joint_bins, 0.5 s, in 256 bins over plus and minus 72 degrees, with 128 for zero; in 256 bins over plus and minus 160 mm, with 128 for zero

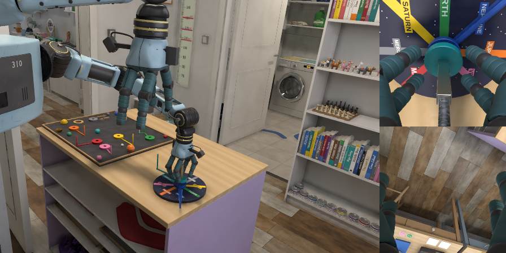R joints 128 4 -124 43 -44 100 122, 563 -93 1219, 0 0 -100, 0 100 0, 112, tips 19 -66 131, 19 66 131, -19 66 131, -19 -66 131. L joints 60 56 -75 81 -105 78 -90, 510 350 838, 0 0 -100, -41 -91 0, 46, tips 19 31 131, 19 -31 131, -19 -31 131, -19 31 131. Torso joints 725. Base. Camera 791 -602 1400, -25 90 -35, 95 30 9

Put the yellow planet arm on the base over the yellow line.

128 128 128 128 128 128 128 255 128 128 128 128 128 128 128 128 128 128 128 128 138 146 136 150 137 146 133 107 128 128 128 128 128 128 128 128 128 128 128 128 128 128 128 128
